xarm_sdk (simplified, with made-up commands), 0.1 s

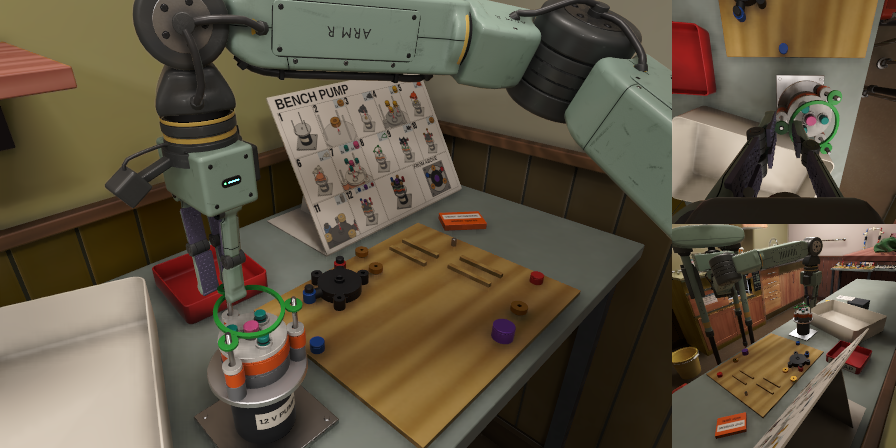R 611 320 964, 0 0 -100, -93 -37 0, 20. Base. Camera 200 349 1237, 83 -31 -47, -36 -93 -2
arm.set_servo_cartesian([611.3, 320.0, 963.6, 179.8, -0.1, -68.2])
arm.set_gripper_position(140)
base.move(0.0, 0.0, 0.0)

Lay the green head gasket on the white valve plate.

arm.set_servo_cartesian([611.3, 319.9, 957.7, 179.8, -0.1, -68.3])
arm.set_gripper_position(130)
